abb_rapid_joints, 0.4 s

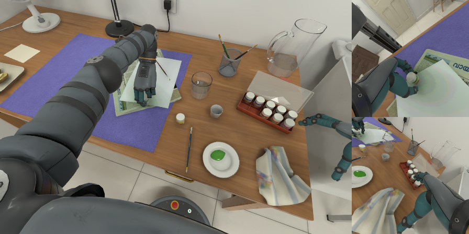R joints 70 91 -80 110 109 -46 -12, 391 -291 864, -11 24 -97, 91 42 0, 96, tips 15 -30 112, 21 123 113, 3 123 114, -13 123 111, -29 119 91. L joints 75 20 -78 22 85 -116 -169, 460 268 786, -1 0 -100, 99 14 -1, 41, tips 15 -19 125, 24 -75 125, 7 -74 125, -10 -41 59, -21 -39 55. Torso joints 655. Camera 120 21 1281, 50 17 -85, 32 -95 0
T_ROB_R: MoveAbsJ [69.9,91.0,-80.0,109.6,109.0,-45.6,-11.6], vmax, fine, tool0;
T_ROB_R: g_MoveTo 96.0;
T_ROB_R: Set_thumb [14.9,-30.1,112.3];
T_ROB_R: Set_index [21.0,122.9,113.1];
T_ROB_R: Set_middle [3.5,122.8,113.8];
T_ROB_R: Set_ring [-12.7,123.4,110.8];
T_ROB_R: Set_little [-28.8,118.6,90.8];
T_ROB_L: MoveAbsJ [75.0,20.0,-77.9,22.5,85.3,-116.2,-168.9], vmax, fine, tool0;
T_ROB_L: g_MoveTo 41.0;
T_ROB_L: Set_thumb [15.3,-18.5,124.8];
T_ROB_L: Set_index [23.9,-74.7,125.2];
T_ROB_L: Set_middle [7.0,-74.3,124.8];
T_ROB_L: Set_ring [-9.8,-41.3,59.4];
T_ROB_L: Set_little [-21.3,-39.1,54.5];
Set_torso [654.8];

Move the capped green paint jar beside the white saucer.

T_ROB_R: Set_thumb [15.0,-30.1,112.3];
T_ROB_R: Set_index [21.0,123.1,112.9];
T_ROB_R: Set_middle [3.5,123.4,113.9];
T_ROB_R: Set_ring [-12.7,123.2,110.5];
T_ROB_R: Set_little [-28.8,118.8,90.4];
T_ROB_L: MoveAbsJ [74.9,19.8,-77.3,20.9,85.7,-115.9,-167.7], vmax, fine, tool0;
T_ROB_L: g_MoveTo 41.6;
T_ROB_L: Set_thumb [15.4,-18.1,124.8];
T_ROB_L: Set_index [23.9,-74.9,125.2];
T_ROB_L: Set_middle [6.1,-75.1,124.7];
T_ROB_L: Set_ring [-9.8,-40.7,65.1];
T_ROB_L: Set_little [-21.6,-39.2,59.2];
